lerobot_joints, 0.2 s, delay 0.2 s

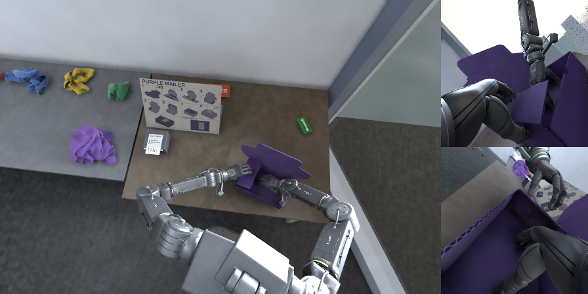R joints 72 20 -133 73 -16 10 87, 460 -40 13, 1 3 -100, 17 98 3, 81, tips 13 -9 102, 18 89 104, 4 89 105, -11 90 102, -24 88 86. L joints 19 46 -61 95 11 5 29, 459 94 90, 38 -44 -82, -52 62 -58, 62, tips 11 -2 105, 17 -77 105, 3 -76 105, -10 -77 102, -23 -78 91. Torso joints 843. Base. Camera 106 72 1374, 32 14 -94, 37 -93 -1
{"right_j1.pos": 72.2, "right_j2.pos": 19.6, "right_j3.pos": -132.6, "right_j4.pos": 73.2, "right_j5.pos": -16.5, "right_j6.pos": 10.5, "right_j7.pos": 87.0, "right_grip.pos": 100, "right_thumb_x.pos": 13.4, "right_thumb_y.pos": -9.5, "right_thumb_z.pos": 102.4, "right_index_x.pos": 17.8, "right_index_y.pos": 88.7, "right_index_z.pos": 104.0, "right_middle_x.pos": 3.6, "right_middle_y.pos": 89.4, "right_middle_z.pos": 105.0, "right_ring_x.pos": -10.8, "right_ring_y.pos": 89.7, "right_ring_z.pos": 102.4, "right_little_x.pos": -23.7, "right_little_y.pos": 88.0, "right_little_z.pos": 85.6, "left_j1.pos": 18.8, "left_j2.pos": 46.3, "left_j3.pos": -61.2, "left_j4.pos": 95.3, "left_j5.pos": 11.3, "left_j6.pos": 5.5, "left_j7.pos": 28.6, "left_grip.pos": 77, "left_thumb_x.pos": 11.3, "left_thumb_y.pos": -1.7, "left_thumb_z.pos": 104.5, "left_index_x.pos": 17.4, "left_index_y.pos": -76.6, "left_index_z.pos": 105.0, "left_middle_x.pos": 3.2, "left_middle_y.pos": -76.2, "left_middle_z.pos": 105.4, "left_ring_x.pos": -10.3, "left_ring_y.pos": -76.9, "left_ring_z.pos": 101.8, "left_little_x.pos": -22.9, "left_little_y.pos": -77.7, "left_little_z.pos": 90.7, "t1.pos": 842.9, "forward.pos": 0.0, "left.pos": 0.0, "turn_left.pos": 0.0}

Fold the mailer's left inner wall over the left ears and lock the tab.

{"right_j1.pos": 71.4, "right_j2.pos": 18.8, "right_j3.pos": -133.1, "right_j4.pos": 71.7, "right_j5.pos": -16.4, "right_j6.pos": 10.9, "right_j7.pos": 87.3, "right_grip.pos": 88, "right_thumb_x.pos": 14.9, "right_thumb_y.pos": -6.0, "right_thumb_z.pos": 103.4, "right_index_x.pos": 17.9, "right_index_y.pos": 88.7, "right_index_z.pos": 104.0, "right_middle_x.pos": 3.1, "right_middle_y.pos": 83.6, "right_middle_z.pos": 106.2, "right_ring_x.pos": -10.8, "right_ring_y.pos": 89.6, "right_ring_z.pos": 102.5, "right_little_x.pos": -23.1, "right_little_y.pos": 88.3, "right_little_z.pos": 85.2, "left_j1.pos": 54.7, "left_j2.pos": 46.6, "left_j3.pos": -102.5, "left_j4.pos": 87.8, "left_j5.pos": 6.8, "left_j6.pos": 17.0, "left_j7.pos": 47.0, "left_grip.pos": 75, "left_thumb_x.pos": 15.4, "left_thumb_y.pos": -3.6, "left_thumb_z.pos": 104.4, "left_index_x.pos": 17.4, "left_index_y.pos": -76.7, "left_index_z.pos": 105.0, "left_middle_x.pos": 3.2, "left_middle_y.pos": -76.3, "left_middle_z.pos": 105.4, "left_ring_x.pos": -10.3, "left_ring_y.pos": -76.8, "left_ring_z.pos": 101.8, "left_little_x.pos": -22.4, "left_little_y.pos": -78.0, "left_little_z.pos": 90.6, "t1.pos": 842.1, "forward.pos": -0.1, "left.pos": 0.0, "turn_left.pos": 0.0}
